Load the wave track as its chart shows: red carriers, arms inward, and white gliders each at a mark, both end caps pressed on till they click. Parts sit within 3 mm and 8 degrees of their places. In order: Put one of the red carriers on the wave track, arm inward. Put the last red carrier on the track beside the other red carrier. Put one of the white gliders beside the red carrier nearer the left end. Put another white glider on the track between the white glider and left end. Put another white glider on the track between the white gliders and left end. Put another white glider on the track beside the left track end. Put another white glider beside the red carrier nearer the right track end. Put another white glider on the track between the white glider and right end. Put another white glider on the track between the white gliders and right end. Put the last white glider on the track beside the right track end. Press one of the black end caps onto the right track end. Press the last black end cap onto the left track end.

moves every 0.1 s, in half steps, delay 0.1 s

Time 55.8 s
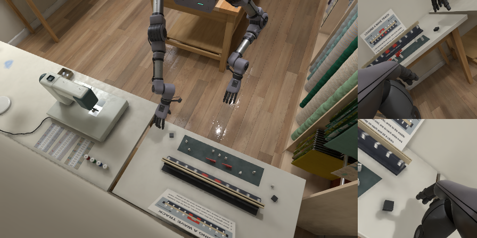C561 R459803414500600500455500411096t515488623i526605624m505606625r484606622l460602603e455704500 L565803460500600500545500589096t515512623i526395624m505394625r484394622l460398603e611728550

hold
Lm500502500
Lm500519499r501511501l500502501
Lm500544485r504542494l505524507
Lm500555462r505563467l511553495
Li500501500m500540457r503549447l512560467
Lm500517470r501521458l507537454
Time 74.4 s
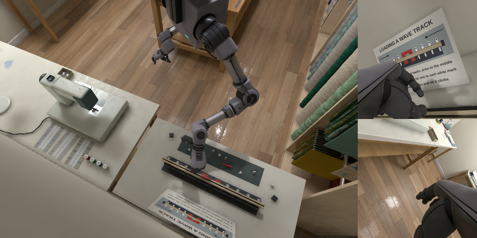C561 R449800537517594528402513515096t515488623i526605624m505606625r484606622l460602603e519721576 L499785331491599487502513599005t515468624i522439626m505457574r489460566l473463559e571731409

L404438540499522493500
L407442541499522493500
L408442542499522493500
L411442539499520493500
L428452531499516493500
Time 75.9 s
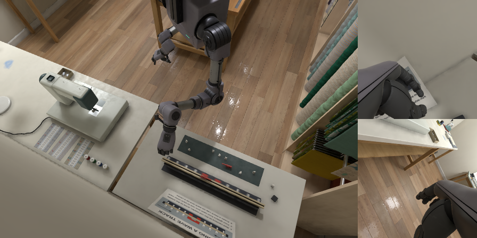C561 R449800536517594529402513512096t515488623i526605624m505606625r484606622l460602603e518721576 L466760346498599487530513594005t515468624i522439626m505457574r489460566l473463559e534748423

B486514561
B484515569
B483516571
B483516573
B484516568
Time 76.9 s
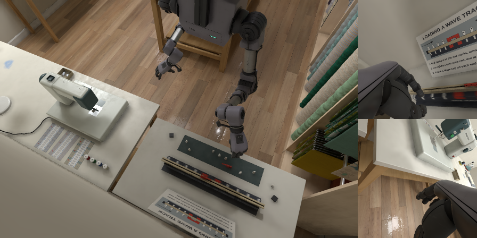C561 R458800506503594533406514470096t515488623i526605624m505606625r484606622l460602603e502721572 L554760342503599487488513598005t515468624i522439626m505457574r489460566l473463559e582747440

hold
hold
hold
hold
R500502500 L500502500
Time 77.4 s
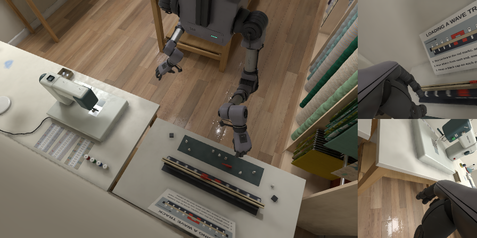C561 R458800505502594533406514468096t515488623i526605624m505606625r484606622l460602603e502721572 L556760342504599487486513598005t515468624i522439626m505457574r489460566l473463559e583748441

R500508500e500508500 L500508500e500508500
R500516500e500518500 L500518500e500518500
R500528500e500530500 L500528500e500530500
R500538500e500538500 L500538500e500538500
R500548500e500544497 L500546500e501542501
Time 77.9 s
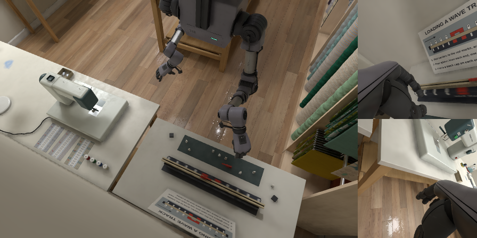C561 R458805505502594533406514468096t515488623i526605624m505606625r484606622l460602603e502725572 L556765342504599487486513598005t515468624i522439626m505457574r489460566l473463559e583751441

R500552500e500546497 L500552500e501544504
R500550500e500544497 L500550500e501544504
R500544500e500542500 L500544500e501542501
R500542500e500542500 L500544500e500542500
R500538500e500540500 L500540500e500542500
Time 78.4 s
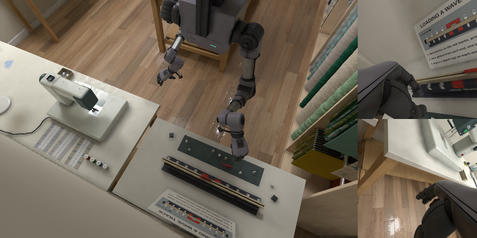C561 R458818505502594533406514468096t515488623i526605624m505606625r484606622l460602603e502737571 L557778342504599487486513598005t515468624i522439626m505457574r489460566l473463559e583763441

R500538500e500540500 L500538500e500540500
R500538500e500540500 L500538500e500540500
R500542500e500542500 L500540500e500540500
R500542500e500542500 L500542500e500542500
R500542500e500542500 L500542500e500542500
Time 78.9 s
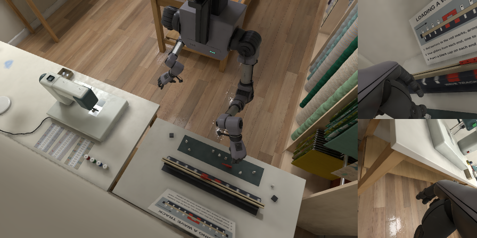C561 R458829505502594533406514468096t515488623i526605624m505606625r484606622l460602603e502748571 L557789342504599487486513598005t515468624i522439626m505457574r489460566l473463559e583774441

R500542500e500542500 L500542500e500542500
R500540500e500540500 L500540500e500540500
R500540500e500540500 L500540500e500542500
R500538500e500540500 L500538500e500540500
R500540500e500540500 L500540500e500542500
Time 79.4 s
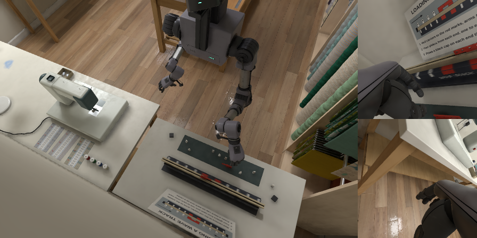C561 R458840505502594533406514468096t515488623i526605624m505606625r484606622l460602603e502759571 L557800342504599487486513598005t515468624i522439626m505457574r489460566l473463559e583785441

R500540500e500540500 L500538500e500540500
R500538500e500540500 L500538500e500540497
R500530500e500538503 L500532500e499540496
R500520500e498528504 L500520500e500530494
L500508500
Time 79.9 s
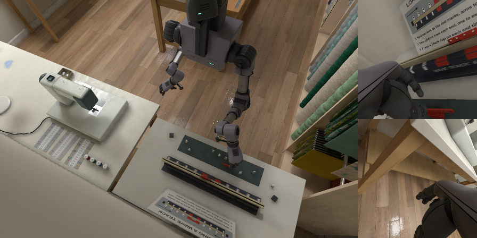C561 R458849505502594533406514468096t515488623i526605624m505606625r484606622l460602603e502769572 L556810342504599487486513598005t515468624i522439626m505457574r489460566l473463559e583796441

hold
hold
hold
hold
L500512500
L501522501
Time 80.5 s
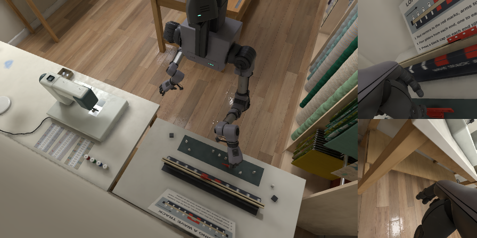C561 R458850505502594533406514468096t515488623i526605624m505606625r484606622l460602603e502771572 L556810342504599487486513598005t515468624i522439626m505457574r489460566l473463559e583797441

L501526501
L501522501
L500514500
hold
hold
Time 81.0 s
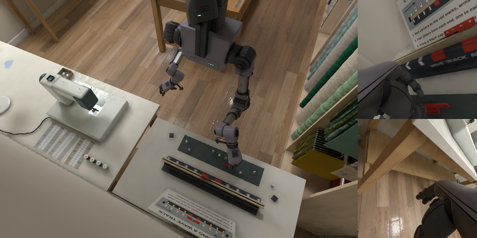C561 R458850505502594533406514468096t515488623i526605624m505606625r484606622l460602603e502771572 L557815342504599487486513598005t515468624i522439626m505457574r489460566l473463559e584798443

hold
hold
hold
L499500499
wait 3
L500510500
L500520500t500499500i500502500
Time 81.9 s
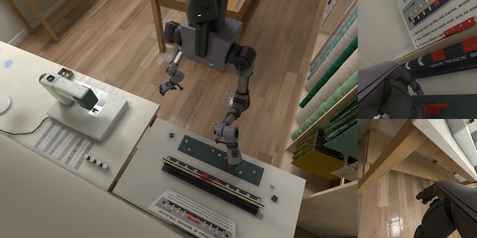C561 R458850505502594533406514468096t515488623i526605624m505606625r484606622l460602603e502771572 L557816342504599487486513598005t515468624i522439626m505457574r489460566l473463559e583798443

L501524501t500496500i499506500
L501522501
Lt500496500i499506499
L500504500t500496500i499506499
Lt500496500i500505500
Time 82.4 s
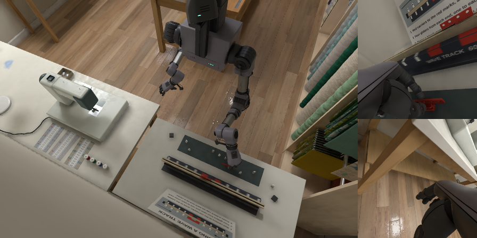C561 R458850505502594533406514468096t515488623i526605624m505606625r484606622l460602603e502771572 L557821342504599487486513598000t515464624i521445626m505457574r489460566l473463559e584798444

Lt500496500
Lt501497499i500503498m500500499
L500496500t501493497i499507496m500500497r500500498l500500498
L500478500t501491496i499509495r500500497
L503454494m500500497l500500497
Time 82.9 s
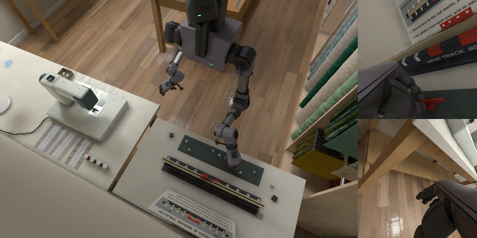C561 R458850505502594533406514468096t515488623i526605624m505606625r484606622l460602603e502771572 L557820342504599487486513598000t515462624i521448625m505457573r489460565l473463559e584798444

L518440475503502500500t502491497m500500497r500500497
L538442453506502500500i499508497m500500497r500500497l500500498
L559458428506502500500m500500497l500500498
L569482416504502499500m500500497r500499497l500500498
L575492413504502499500
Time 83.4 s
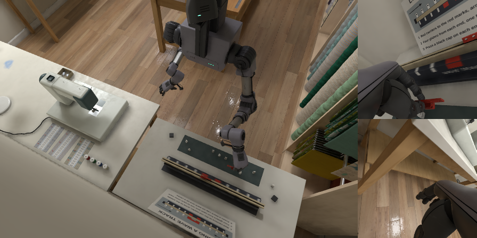C561 R458850505503594533406514468096t515488623i526605624m505606625r484606622l460602603e502771572 L564808333504599490487510599000t514461624i521449625m505457568r489460560l473463555e594792430

L577492412504502502500m500500497r500499497l500499498
L577492409504504502500
L575492411
L574494409503502500500m500499498r500499499l500499498
L574494412503502500500
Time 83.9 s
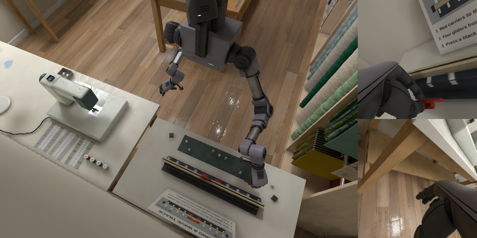C561 R458850505503594533406514468096t515488623i526605624m505606625r484606622l460602603e502771572 L585806310503600495490506599000t514461624i521449625m505457564r488458557l473462553e609777412

L572494411503502500500
L571494409501502499500
L547496413501502499500
L520500419
L489500447
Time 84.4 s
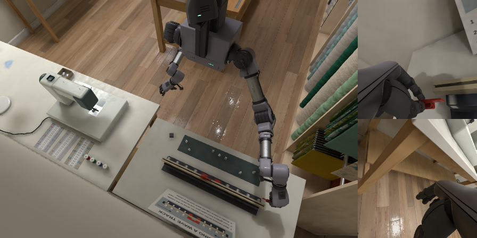C561 R458850505502594533406514468096t515488623i526605624m505606625r484606622l460602603e502771572 L604804286502600499492502600000t514461624i521449625m505456563r488457556l472461551e599764392

L472502479
L479504498
L489504500
hold
hold
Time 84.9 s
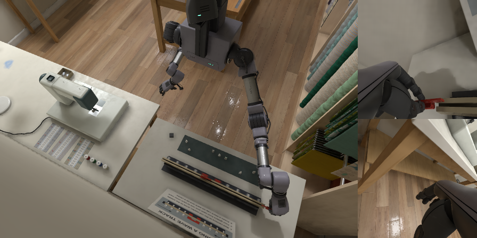C561 R458850505502594533406514468096t515488623i526605624m505606625r484606622l460602603e502771572 L601804279503600498492502600000t514461624i521449625m505456563r488457556l472461551e590758385

L494500503504506496500
L487500504510510493500
L484500504509508495500
L483500505
L480500513
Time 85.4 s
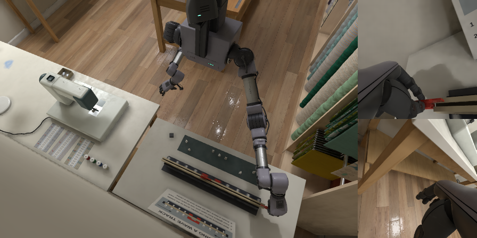C561 R458850505502594533406513468096t515488623i526605624m505606625r484606622l460602603e502771572 L599804280506600503497498600000t514461624i521449625m505456563r488457556l472461551e587756384

L470500517
L451500524500498500500
L434500532
L421500541
L415500544
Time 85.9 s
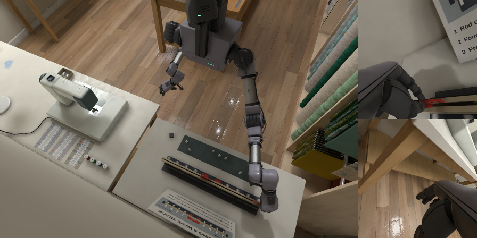C561 R458850505502594533406514468096t515488623i526605624m505606625r484606622l460602603e502771572 L588804285507600503496498600000t514461624i521449625m505456563r488457556l472461551e587765389

L409500546
L409500546501498501500
L409500546
L409500544t503491497m500499500l500499500
L411500545
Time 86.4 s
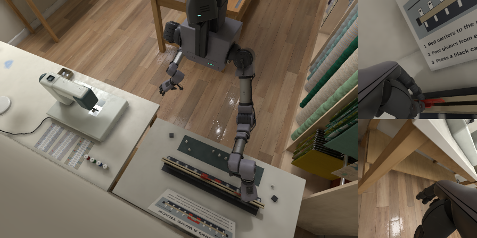C561 R458850505502594533406514468096t515488623i526605624m505606625r484606622l460602603e502771572 L564804297506600503495498600000t514461624i521449625m505456563r488457556l472461551e577776397

L411498545
L412500544501498499500
L414500542
L431500534
L454500524t502493498i499507497
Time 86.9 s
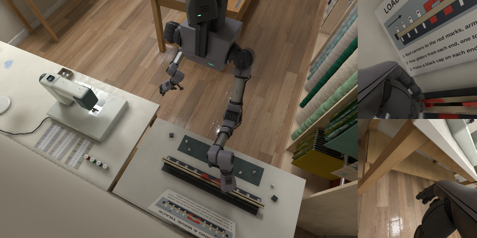C561 R458850505502594533406513468096t515488623i526605624m505606625r484606622l460602603e502771572 L540804309507600503494497600000t515461624i521449625m505455563r488457556l472460551e559781405

L476500512501502501500t501498499i500502499
L490500504501504501500t500501500i500499500
L500500500
Lt500501500i500499500
Li500499500
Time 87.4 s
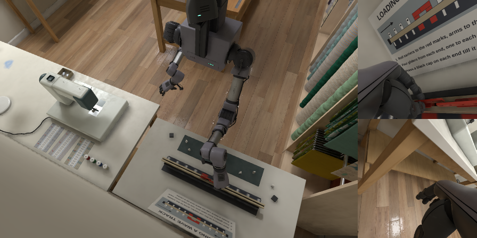C561 R458850505502594533406514468096t515488623i526605624m505606625r484606622l460602603e502771572 L533804312506600503496497600000t514462624i521447625m505455563r488457556l472460551e555782407

Lt500503500i500497500
Lt501505500i501493500m500501503r500501503l500501502
Lm500502507r500501505l501502505
Lm500502507r500501505l501502506
Li500498501m500500506r500501505l500501505
